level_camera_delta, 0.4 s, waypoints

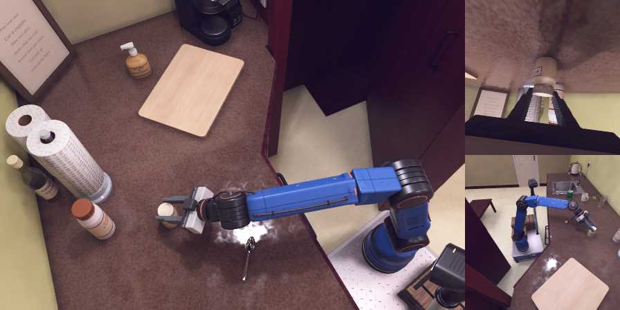R -276 1132 436, -83 51 22, -25 0 -97, 50. Camera 2155, -5 87 48, 100 5 0

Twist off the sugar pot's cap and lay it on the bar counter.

R498512498503462497490
